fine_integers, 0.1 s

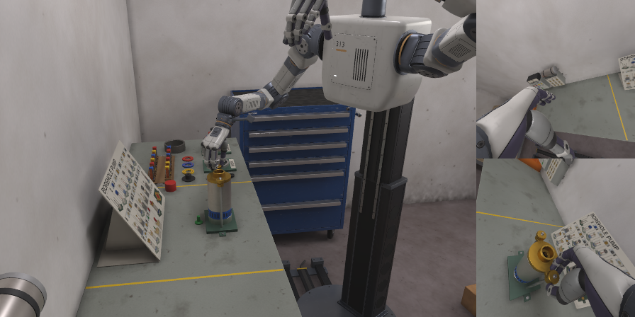R 431 -314 1001, 0 1 -100, 96 29 0, 25, tips 15 26 124, 24 67 125, 6 67 125, -10 40 66, -21 39 60. L 531 191 1496, 0 0 -100, -100 0 0, 96, tips 15 12 123, 21 -106 124, 4 -106 125, -13 -107 122, -28 -104 102. Base. Camera 1175 795 1589, -56 -74 -39, -80 61 -1
43062,-31377,100125,-18642,-25254,-82,2523,1527,2643,12406,2369,6675,12537,613,6657,12548,-994,4042,6622,-2145,3886,5966,53056,19091,149612,22223,-22191,10,9600,1508,1201,12308,2108,-10565,12424,400,-10618,12530,-1252,-10691,12154,-2812,-10437,10222,0,0,0

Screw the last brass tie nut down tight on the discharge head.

43063,-31372,100128,-18644,-25257,-75,715,1530,3131,12413,2337,6366,12468,613,6157,12548,-999,4053,6647,-2135,3866,5964,53057,19114,149608,22223,-22189,10,9600,1508,1201,12308,2108,-10565,12424,400,-10618,12530,-1252,-10691,12154,-2812,-10437,10222,-2,-2,1
